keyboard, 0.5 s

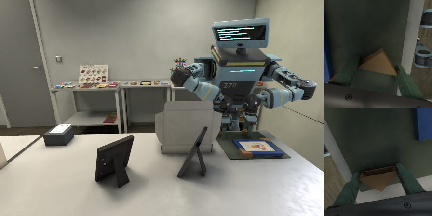R 377 508 991, 0 100 2, -4 2 -100, 68. L 547 507 1006, -1 100 0, 16 0 99, 67. Base. Camera 536, 0 32 95, 100 0 0

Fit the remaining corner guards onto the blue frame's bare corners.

R> d2 r29 s4 e3 x5 L> d10 r32 s29 q16 x4
